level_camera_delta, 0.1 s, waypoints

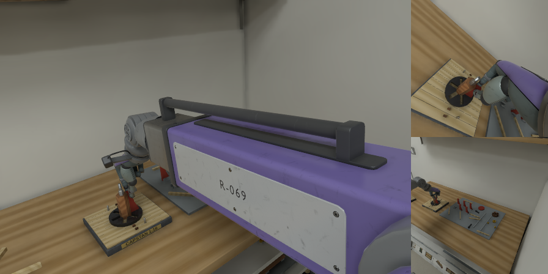R -229 408 666, -1 100 0, -62 0 79, 0, tips 14 41 122, 16 61 122, 7 33 71, -8 29 64, -17 31 56. Base. Camera 498, -3 37 93, 100 7 0

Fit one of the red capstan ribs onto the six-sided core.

R499500499499500501500t500500500i500500500m500500499r500500501l500500501 B500501500
